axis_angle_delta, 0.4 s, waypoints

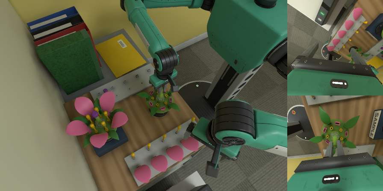R 512 3 993, 0 0 -100, 100 5 0, 13. L 575 319 1158, 0 0 -100, 42 -91 0, 110. Base. Camera 799 349 1716, -24 -43 -87, -87 50 -1

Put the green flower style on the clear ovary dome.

right position: 0.0 0.0 0.0; rotation: 0.00 -0.01 -1.00 52.1; gripper: 0.0
left position: 0.0 0.0 0.0
base: 0.0 0.0 0.0
